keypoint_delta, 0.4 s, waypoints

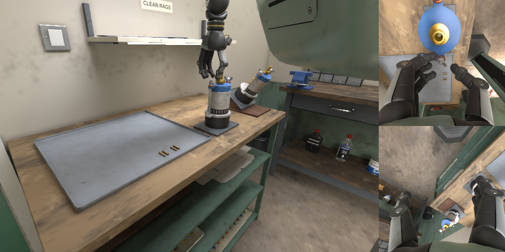R 394 -19 608, 0 100 0, -100 0 -1, 126, tips 0 -75 145, 23 74 147, 0 74 147, -23 74 147. L 88 107 728, 0 100 -1, 64 0 -77, 37, tips 0 27 145, 23 -18 146, 0 -28 146, -23 -18 146. Base. Camera 343, 1 40 92, 100 -2 0

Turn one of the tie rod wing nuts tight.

R500500501 L499496501510500540488500460t500497500i500497500m500507500r500497501 B500500500
